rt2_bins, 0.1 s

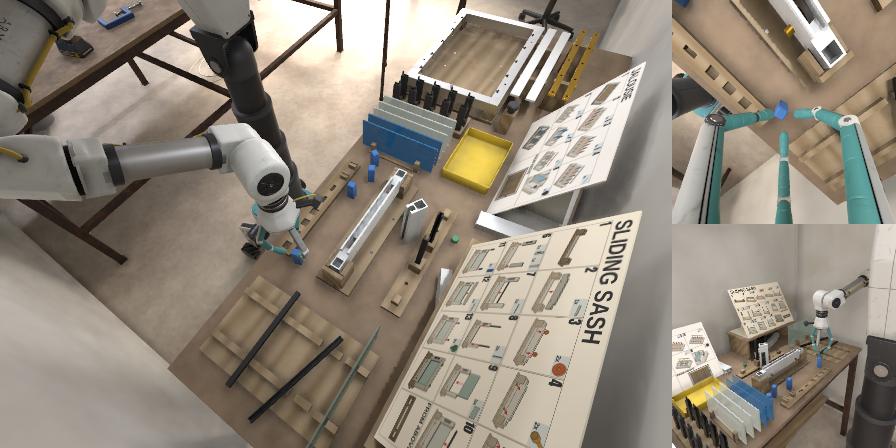R 360 -326 893, 0 0 -100, 25 -97 0, 35, tips 0 -24 200, 21 12 199, -21 12 200. Base. Camera 668 -545 1590, -31 40 -86, 86 51 -7

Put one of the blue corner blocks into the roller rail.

0 128 129 124 129 128 128 203 128 128 128 128 128 128 128 128 128 128 128 128
